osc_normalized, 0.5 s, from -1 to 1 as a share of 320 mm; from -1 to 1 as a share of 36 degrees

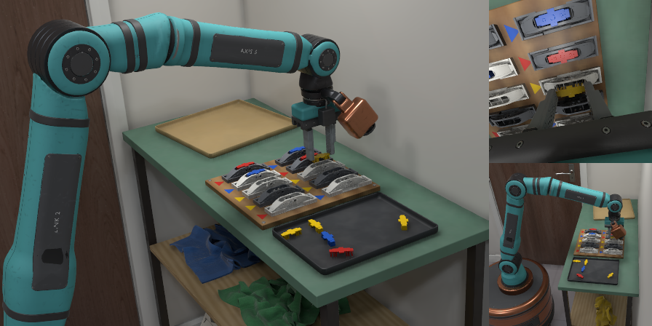R 764 91 65, 0 0 -100, 100 3 0, 43. Camera -30 -1305 761, 36 84 -40, 90 -43 -9

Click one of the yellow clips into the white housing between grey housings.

[-0.001, -0.001, -0.039, 0.000, 0.000, 0.000, 0.40]
